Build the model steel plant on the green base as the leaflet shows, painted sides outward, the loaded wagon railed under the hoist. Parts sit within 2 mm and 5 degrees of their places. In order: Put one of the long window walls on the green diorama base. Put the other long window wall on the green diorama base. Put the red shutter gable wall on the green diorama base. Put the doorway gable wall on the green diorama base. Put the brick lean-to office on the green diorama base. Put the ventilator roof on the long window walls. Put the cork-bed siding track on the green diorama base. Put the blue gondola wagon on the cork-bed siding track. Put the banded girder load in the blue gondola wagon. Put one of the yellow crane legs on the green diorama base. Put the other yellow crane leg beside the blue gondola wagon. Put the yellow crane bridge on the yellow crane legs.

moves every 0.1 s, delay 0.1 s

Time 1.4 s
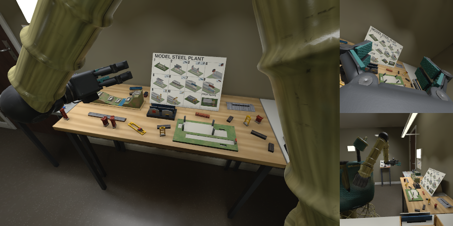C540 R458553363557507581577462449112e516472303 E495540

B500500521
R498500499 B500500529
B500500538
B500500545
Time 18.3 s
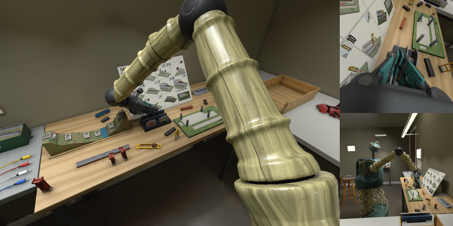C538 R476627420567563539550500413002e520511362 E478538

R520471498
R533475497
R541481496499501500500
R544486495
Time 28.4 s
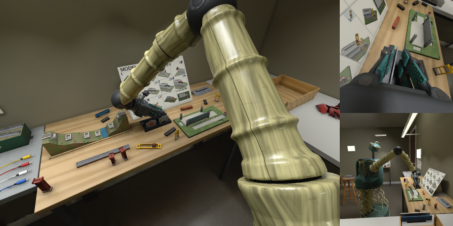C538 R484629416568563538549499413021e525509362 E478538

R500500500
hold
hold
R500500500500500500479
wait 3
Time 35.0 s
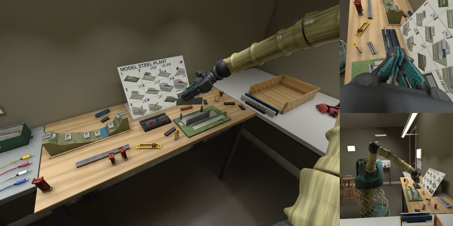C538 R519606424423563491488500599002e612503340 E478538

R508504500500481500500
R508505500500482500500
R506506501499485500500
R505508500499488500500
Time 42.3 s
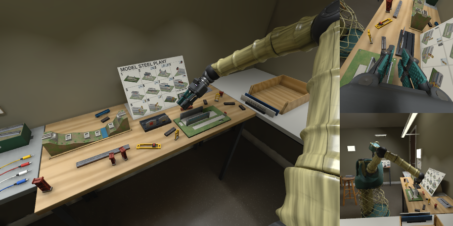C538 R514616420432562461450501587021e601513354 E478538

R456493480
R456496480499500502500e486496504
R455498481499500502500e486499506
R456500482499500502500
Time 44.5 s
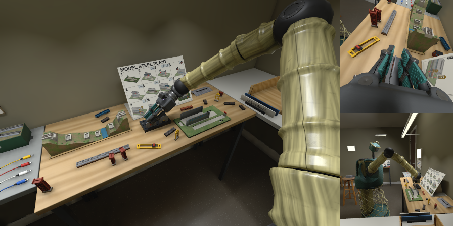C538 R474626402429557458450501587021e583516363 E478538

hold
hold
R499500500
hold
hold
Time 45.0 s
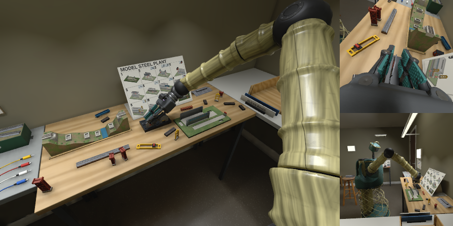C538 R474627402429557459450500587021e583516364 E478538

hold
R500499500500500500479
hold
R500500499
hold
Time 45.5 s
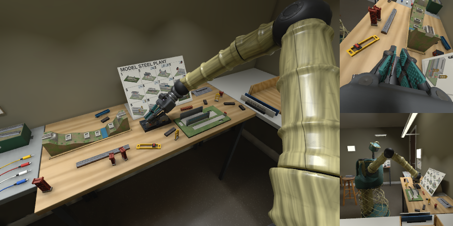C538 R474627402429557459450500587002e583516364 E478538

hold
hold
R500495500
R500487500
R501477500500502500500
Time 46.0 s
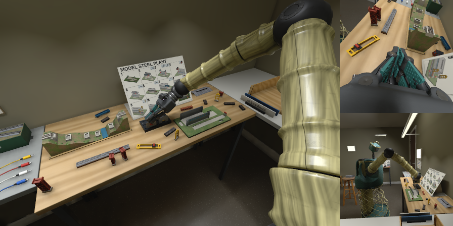C538 R474626402429557459450500587001e584516363 E478538

R503470500500505500500
R508471501500509500500
R513479502500513500500
R516487504500517500500
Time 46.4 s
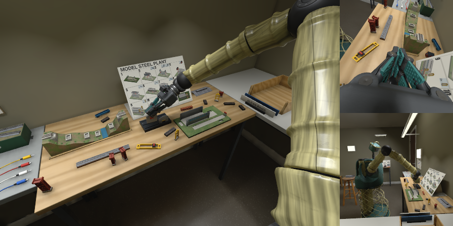C538 R476615402426558465457500590001e588508357 E478538

R517490504500518500500
R517492504500518500500
R516493504500518500500
R516494504500518500500e527497480
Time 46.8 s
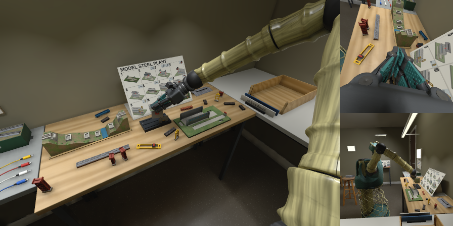C538 R483610404419557485483501598001e601504348 E478538

R517495504500518499500e526497480
R518495504500518499500e524498481
R517496504500518499500e523498482
R517497503500518500500e522501483
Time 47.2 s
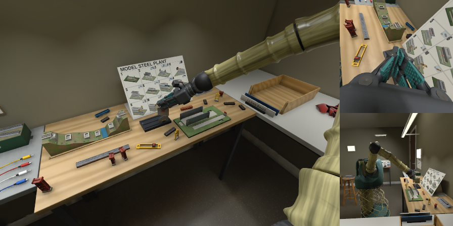C538 R491608406419558508511501599001e612503339 E478538

R517497504501518500500
R517497504501518500500
R517498504500518499500
R517499503500518499500
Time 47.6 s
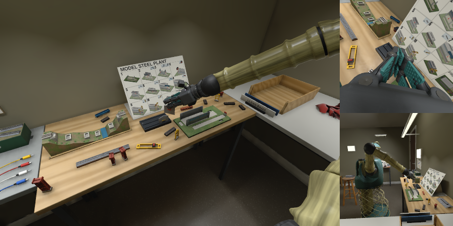C538 R499606408424557531537500593001e623505332 E478538

R517499503500518500500
R518499504500519500500
R518500504500519500500
R516502504500518499500
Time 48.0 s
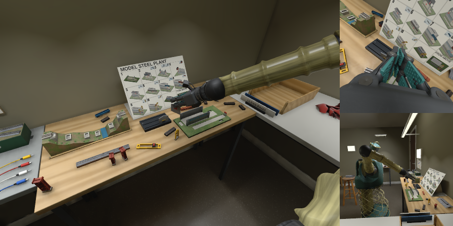C538 R507606410436558550562500579001e633511328 E478538

R517503504500518499500
R516504503500517500500e510516502
R513505502501514500500
R509508502500510500500
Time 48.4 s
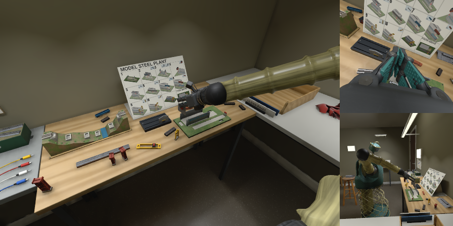C538 R515607412452558566581501559001e639519327 E478538

R505510501500507500500
R503510501
R501507500
R499503500
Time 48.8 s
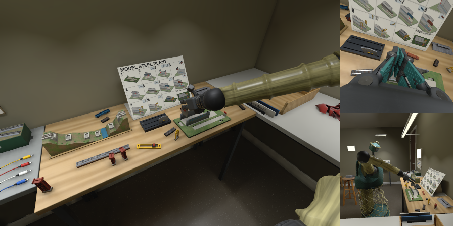C538 R518612413459558571587500550001e641524330 E478538

hold
hold
hold
hold
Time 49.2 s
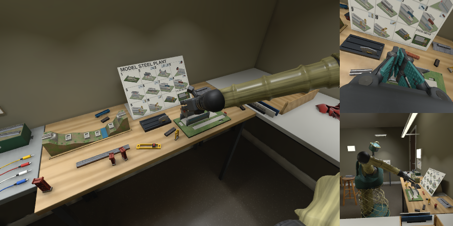C538 R518612413459558571587500550001e641525330 E478538

hold
R499501500498501498500
R499502502495501497500
R498502503494500496500
R498501503495500497500
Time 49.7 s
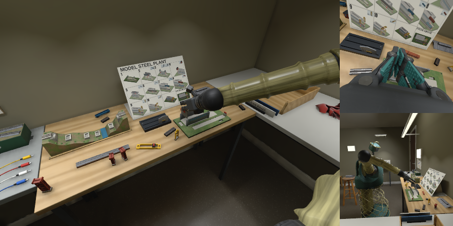C538 R518613413461561569587500549001e637521331 E478538

R499502502496500498500
R500503501498500498500
R499503501498500499500
R498502501498500499500
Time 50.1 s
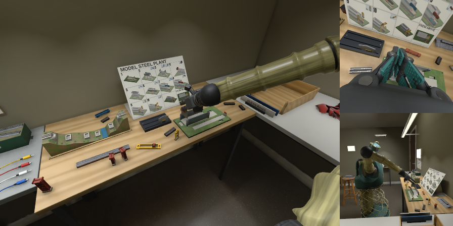C538 R517614414463566565587500549001e631513332 E478538

R498501501
R499501500
R500502500
R500502500502500501500
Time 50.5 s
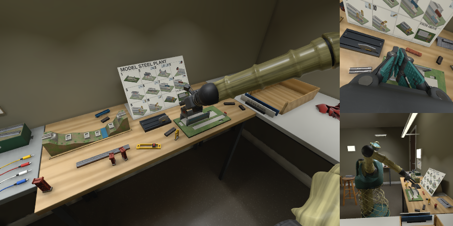C538 R517615415464568564587500549001e629511333 E478538

R500501499503500502500
R500501499504500502500
R500502498504500502500
R501503498504500502500
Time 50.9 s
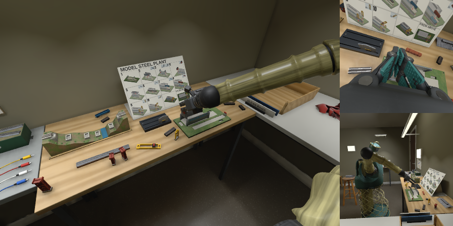C538 R517616414463565566587500549001e632516333 E478538

R501504497504500503500
R501505497504500503500
R501505497504500502500
R500504498
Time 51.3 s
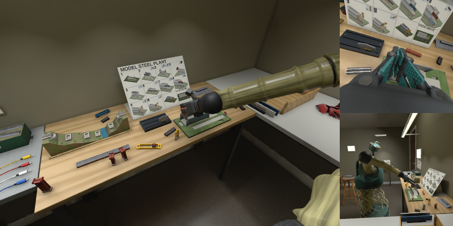C538 R518618413461560570587500549001e639526333 E478538

R499504499
R499505500
R499505500
R500505499
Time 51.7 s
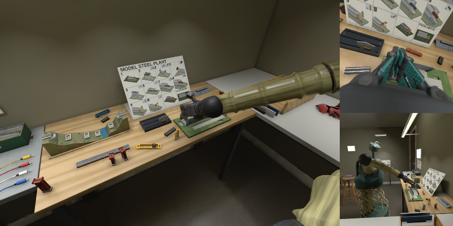C538 R518620413460558571587499549001e641530334 E478538

R500506499
R499506499
R499505500
R499504500
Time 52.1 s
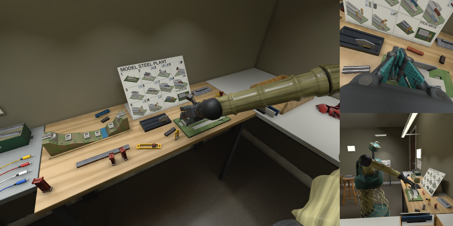C538 R518622413460558571587499549001e641532335 E478538

R500504499
R500504499
hold
R499502500
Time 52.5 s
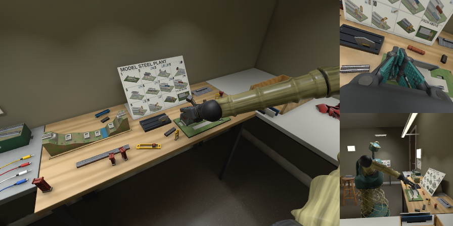C538 R518624413460558571587500549001e641534336 E478538

R499502499
hold
hold
hold
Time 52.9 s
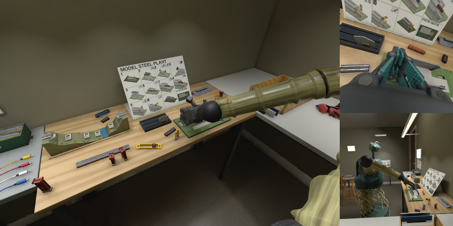C538 R518625413460558571587499549001e641535336 E478538

R499501500500500500515
hold
R500500500
hold
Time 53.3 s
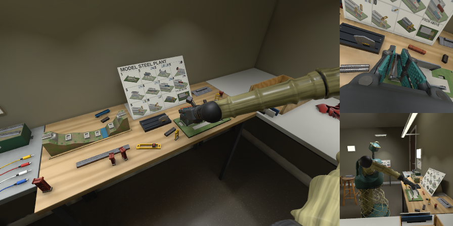C538 R518626413460558571587499549021e641535336 E478538

R500496499
R499489500
R498482500500501500500
R495479500500506500500
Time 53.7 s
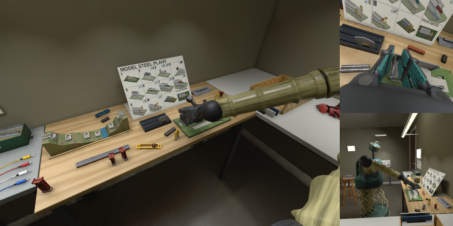C538 R518623413460558571587500549021e641534335 E478538

R493481500500512500500
R490486500500515500500
R489491500500517500500
R489493500501518500500
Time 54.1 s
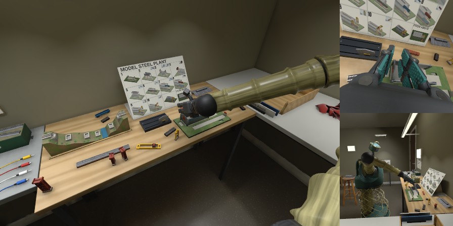C538 R516616413471558576594500535021e634526338 E478538

R488494500501518499500e455477523
R488495500500517499500e453477521
R488496500500517500500e454480519
R489497499501518500500
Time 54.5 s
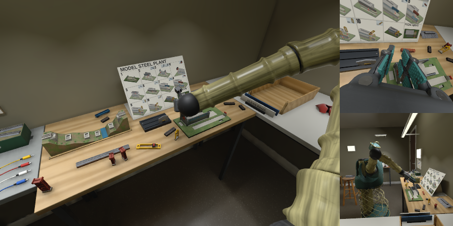C538 R511613413493558581600500509021e616516348 E478538

R489498500501518500500
R489497500500518499500
R489497499500518499500
R489499499501517500500
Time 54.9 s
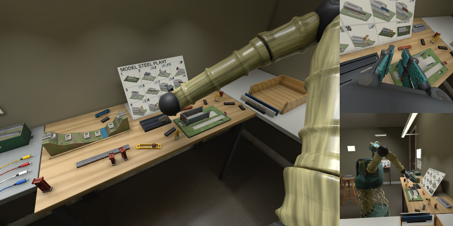C538 R506612413515557581598500482021e596510355 E478538

R489499500501517500500
R489500500500518499500
R489500499500518499500
R489500499500517500500
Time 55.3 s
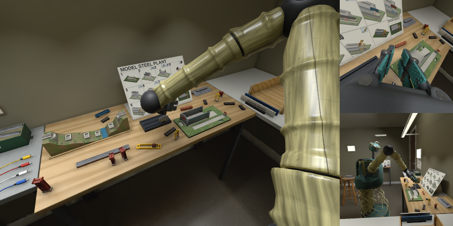C538 R501612413536557574590500456021e578509361 E478538

R489501499500517500500
R489502499500518500500
R488503499501518499500
R489504499501517499500
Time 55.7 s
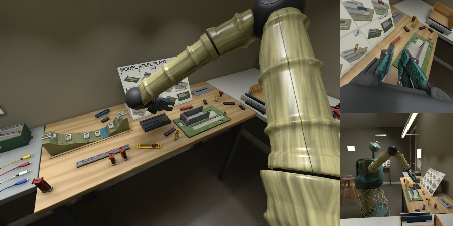C538 R496613412554557561575500434021e563511365 E478538

R489505499500516500500e465500502
R491506499500514500500e465494497
R492506499500511500500e473499499
R495507499500508500500e481501500
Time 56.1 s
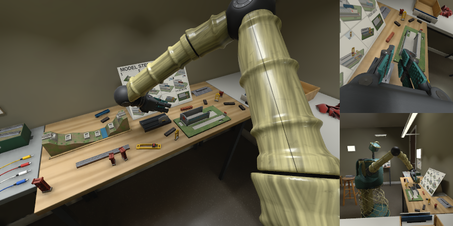C538 R492615412568556547556500417021e548511366 E478538

R498507500500505500500e485499499
R499505500e488496496
R499502499e491494495
Re495496497
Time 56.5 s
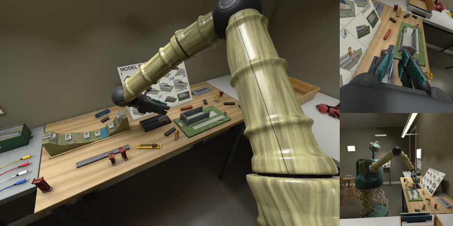C538 R491618412572556541549500413021e541511365 E478538

R500500500
hold
hold
hold
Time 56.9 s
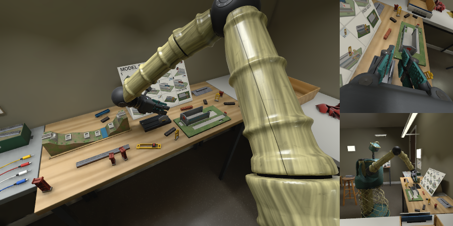C538 R490618412572556541549500413021e540510364 E478538

R500507500
R500514500
R500517500
R500517500
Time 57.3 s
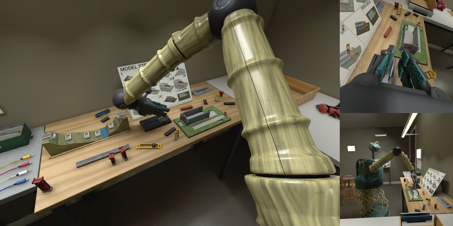C538 R491622412572556541549499413021e539511365 E478538

R500512499
R500507499
R500504500
hold
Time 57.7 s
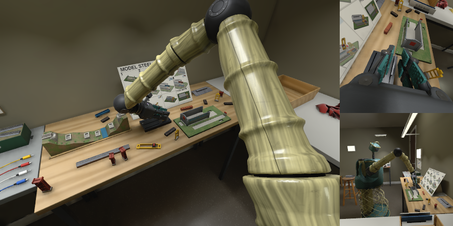C538 R491627411572556541549500413021e537514367 E478538

hold
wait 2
R500499499500500500479
hold
R499500500
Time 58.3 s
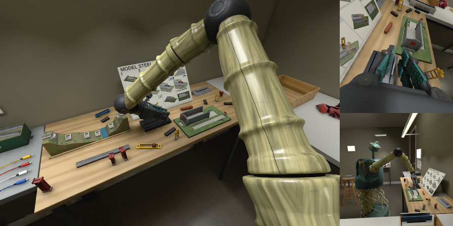C538 R491627411572556541549500413015e537515367 E478538

hold
R500495500
R500487500
R502480500499498502500
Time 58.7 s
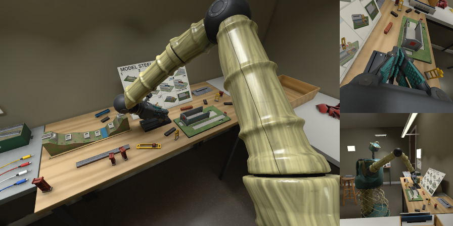C538 R491626411572556541549499413002e537514367 E478538

R506476501498495504500
R511478503496493507500
R514484505494490509500
R516490506493488510500
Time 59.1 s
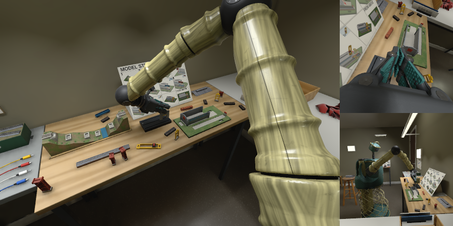C538 R493617412566562543555500417002e548508364 E478538

R517492505492487509500
R518492505492486508500
R519493505493486507500
R519494505494485507500
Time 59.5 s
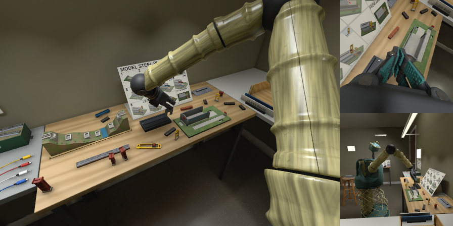C538 R501613415547575547571499430002e572506360 E478538

R520495506494485506500
R521495506494484504500e552513488
R521495506494484503500
R522496507496484502500
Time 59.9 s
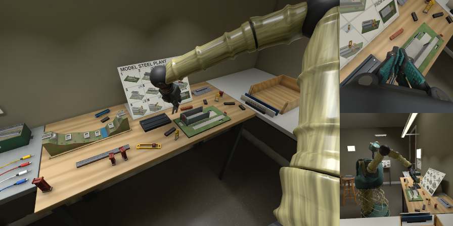C538 R510610418529583548586500448002e595509355 E478538

R523496506497483502500
R522496506498482501500
R523496507500483500500
R523498507502483500500
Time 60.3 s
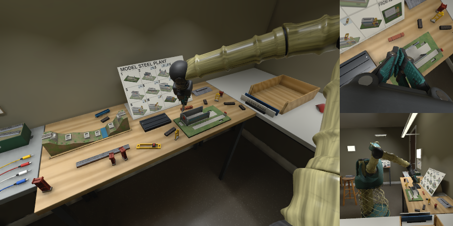C538 R520609421514586550596500473002e615516348 E478538

R522498506503483500500
R522498506504483499500
R522498507506484500500
R521499507508485501500
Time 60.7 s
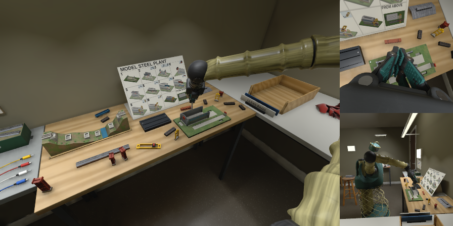C538 R530608424501583555600500499002e632526340 E478538

R520500506509485501500
R519500505509485501500
R518501505510486502500
R517501505511486503500
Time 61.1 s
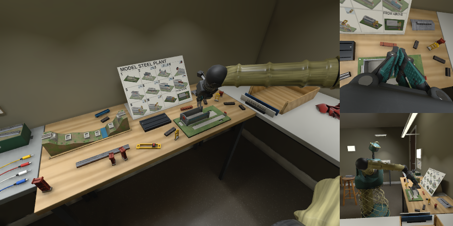C538 R539607427486576564598500522002e649541330 E478538

R516503505511486504500e531563474
R514504505510488504500e526562475
R513505504509491504500
R509504503508493504500
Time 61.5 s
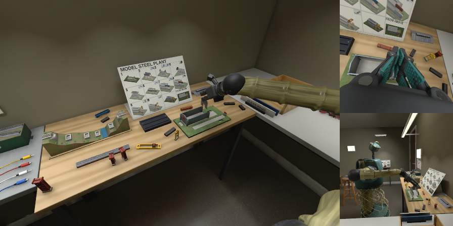C538 R547609429469564570591499541002e662566319 E478538

R506504501506495503500
R503505500503497501500
R501504500501499501500
R500503500
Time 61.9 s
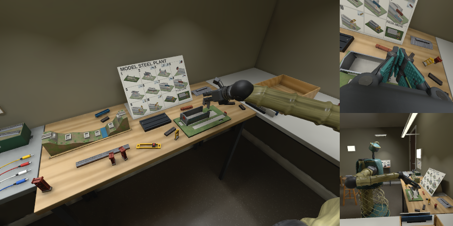C538 R550610430460556572587499549002e666579313 E478538

R499501500500500500500
hold
hold
hold
